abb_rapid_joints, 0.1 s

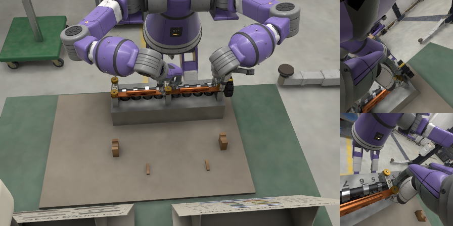R joints 116 36 -79 94 126 -90 -73, 427 -63 156, 0 1 -100, -70 72 0, 29, tips 15 25 125, 23 69 125, 6 69 125, -10 40 66. L joints 131 29 -101 88 132 -111 -127, 421 126 158, 0 1 -100, 98 -18 0, 15, tips 15 -29 124, 24 -58 125, 4 -61 125, -11 -43 56. Torso joints 430. Base. Camera 1261 -134 1001, -65 6 -76, 8 100 1
T_ROB_R: MoveAbsJ [115.6,36.4,-79.0,94.0,126.4,-90.1,-73.3], vmax, fine, tool0;
T_ROB_R: g_MoveTo 28.7;
T_ROB_R: Set_thumb [15.4,25.2,124.6];
T_ROB_R: Set_index [23.4,69.0,125.5];
T_ROB_R: Set_middle [6.4,68.7,124.9];
T_ROB_R: Set_ring [-10.3,40.0,65.5];
T_ROB_L: MoveAbsJ [131.2,28.8,-101.3,88.4,131.7,-111.5,-127.4], vmax, fine, tool0;
T_ROB_L: g_MoveTo 15.3;
T_ROB_L: Set_thumb [15.0,-28.9,123.7];
T_ROB_L: Set_index [23.7,-57.6,124.7];
T_ROB_L: Set_middle [4.1,-60.8,124.9];
T_ROB_L: Set_ring [-10.8,-42.8,55.8];
Set_torso [430.1];
Set_base [0.0,0.0,0.0];

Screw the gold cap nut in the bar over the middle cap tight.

T_ROB_R: MoveAbsJ [117.2,26.9,-80.6,85.1,127.6,-106.4,-95.7], vmax, fine, tool0;
T_ROB_R: g_MoveTo 18.8;
T_ROB_R: Set_thumb [15.4,30.8,124.6];
T_ROB_R: Set_index [23.4,64.1,125.5];
T_ROB_R: Set_middle [6.4,64.7,124.9];
T_ROB_L: MoveAbsJ [131.5,28.5,-101.0,88.6,132.2,-111.2,-126.9], vmax, fine, tool0;
T_ROB_L: g_MoveTo 0.5;
T_ROB_L: Set_thumb [12.1,-59.9,110.7];
T_ROB_L: Set_index [21.3,-45.0,119.7];
T_ROB_L: Set_middle [4.9,-44.1,116.8];
T_ROB_L: Set_ring [-10.8,-42.8,55.7];
Set_torso [428.5];
